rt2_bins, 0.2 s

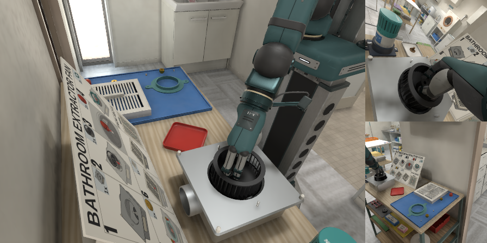R 564 319 99, 3 6 -100, 88 47 6, 15, tips 15 31 125, 21 62 126, 4 61 125. Base. Camera 837 544 496, -38 -67 -64, -89 45 5

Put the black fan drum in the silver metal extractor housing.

0 128 128 116 128 128 128 253 128 128 128 128 128 128 128 128 128 128 128 128
